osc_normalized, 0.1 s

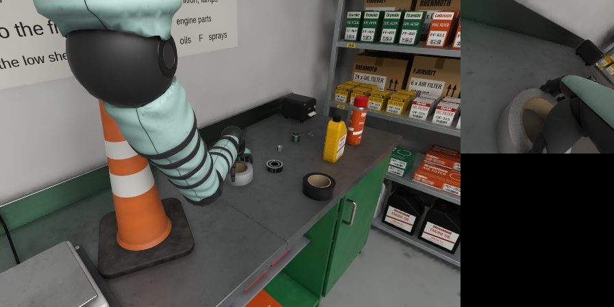R 527 362 34, 0 0 -100, 84 54 0, 96, tips 16 -12 122, 26 109 121, 5 110 124, -16 106 121, -39 101 104. Base. Camera -143 -323 645, 60 64 -48, 72 -69 -3

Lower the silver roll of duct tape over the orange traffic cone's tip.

[-0.002, -0.001, 0.021, 0.000, 0.000, 0.000, -0.89, 0.000, 0.000, 0.000, 0.000, 0.000, 0.000, 0.000, 0.000, 0.000, 0.000, 0.000, 0.000, 0.000, 0.000, 0.000, 0.000, 0.000, 0.000]
